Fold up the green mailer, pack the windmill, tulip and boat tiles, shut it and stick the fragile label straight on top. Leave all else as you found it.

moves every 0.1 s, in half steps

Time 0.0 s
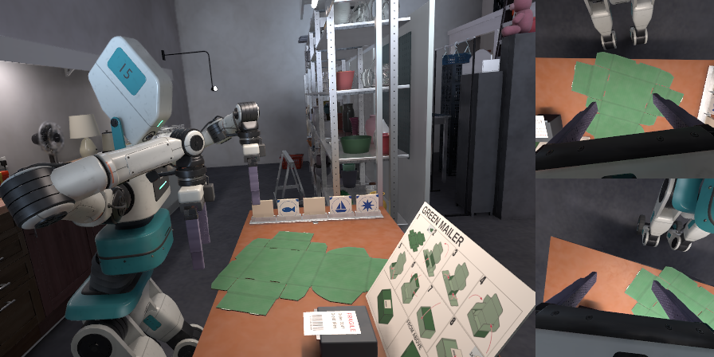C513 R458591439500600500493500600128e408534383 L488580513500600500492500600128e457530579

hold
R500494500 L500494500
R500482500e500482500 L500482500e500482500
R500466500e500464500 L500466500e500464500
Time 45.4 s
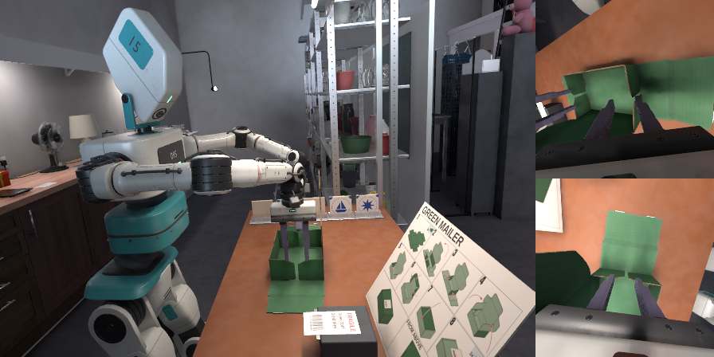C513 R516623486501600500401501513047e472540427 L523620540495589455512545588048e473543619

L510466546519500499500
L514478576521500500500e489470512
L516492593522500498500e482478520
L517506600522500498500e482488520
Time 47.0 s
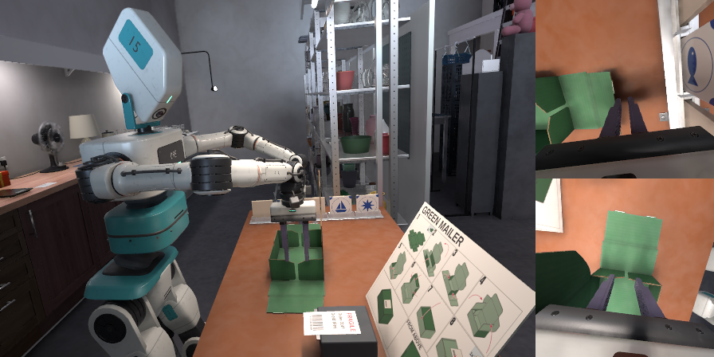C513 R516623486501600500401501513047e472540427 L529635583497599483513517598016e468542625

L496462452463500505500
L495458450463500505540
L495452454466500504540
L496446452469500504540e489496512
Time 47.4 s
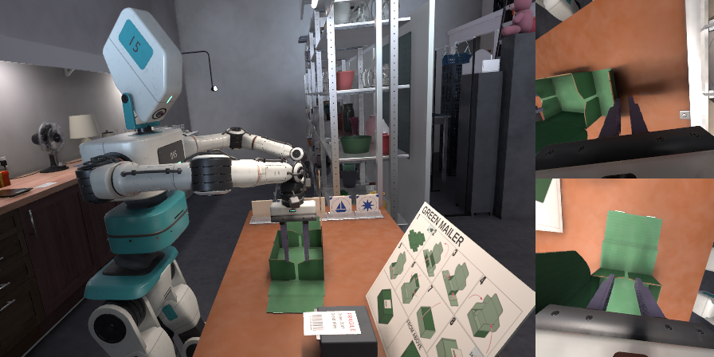C513 R516623486501600500401501513047e472540427 L528624573494591458512542590018e465544628

L495456441470500505540e496500503
L493474428470500505540e501510498
L492498421476500503540e509518491
L491514423483500502491e511520488
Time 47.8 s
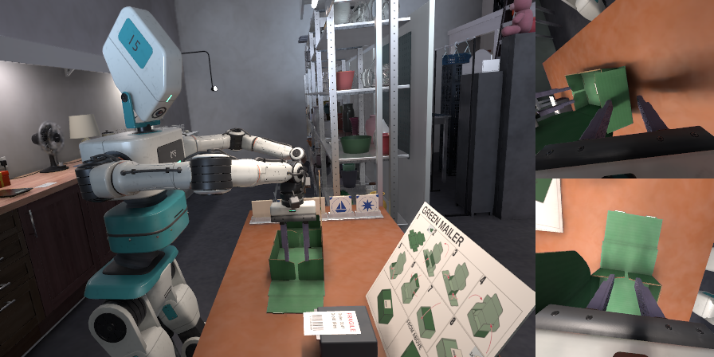C513 R516623486501600500401501513047e472540427 L526619560492582443511558581057e465545628

L492518426490500502500e516516483
L494516431497500501500e521506477
L494514440510500498500
L496510448520500497500
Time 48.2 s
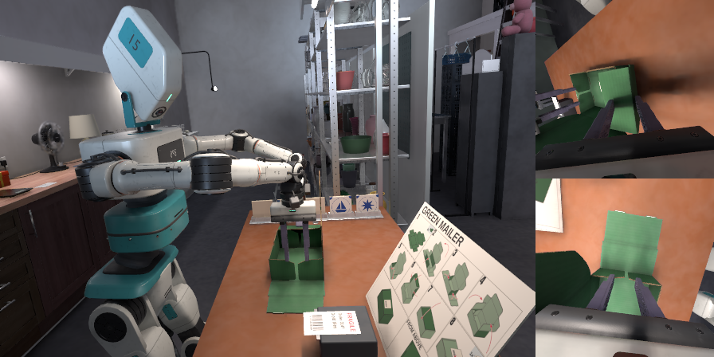C513 R516623486501600500401501513047e472540427 L524622544493582443512557581049e469546624

L497510460522500498500
L498510474518500500500
L499510488509500500500
hold
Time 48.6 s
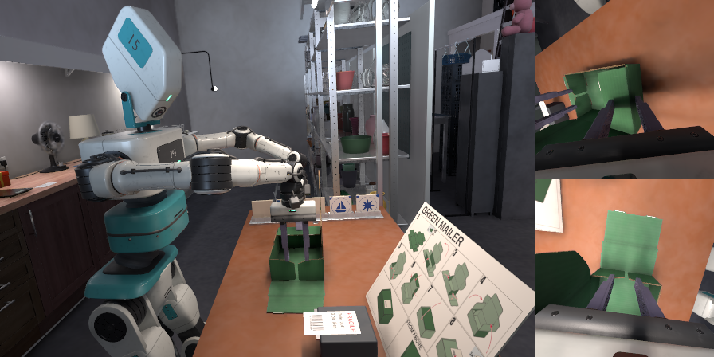C513 R516623486501600500401501513047e472540427 L523622538494587452512549587049e474543619

hold
L502512501507500499500
L503516499516500500500
L503520499523500499500
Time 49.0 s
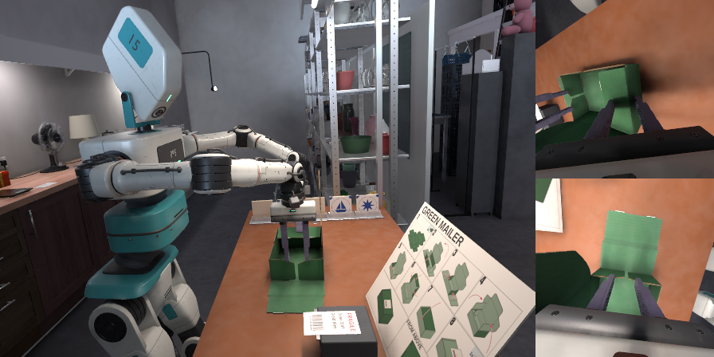C513 R516623486501600500401501513047e472540427 L523624538494591458512542590048e475541617

L502524501529500497500e524472459
L503526499531502496500
L503528499532502495500
L503530499532500495500
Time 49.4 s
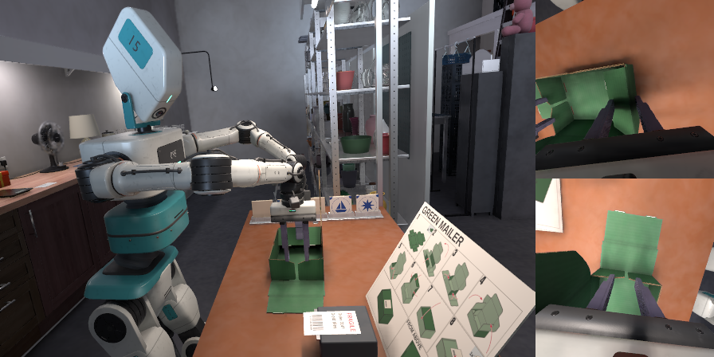C513 R516623486501600500401501513047e472540427 L523629538498598480514520597048e480536607

L503532499531500496500
L504536502529500497500
L504536502524500497490
L504530505514500499500
